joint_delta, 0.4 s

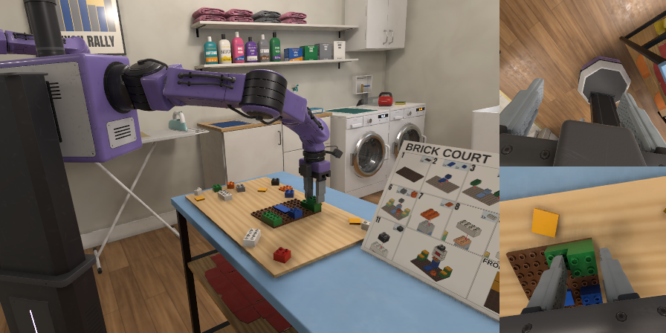R joints 111 102 46 88 64 78 10, 336 -623 63, 0 0 -100, -69 -72 0, 42. L joints 153 49 37 102 -23 -102 65, 479 292 387, 0 0 -100, 0 -100 0, 94. Torso joints 816. Camera -642 -679 444, 93 25 -27, 24 -97 -6

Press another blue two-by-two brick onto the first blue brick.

R494467589544455617359504 L497498501497500501498500
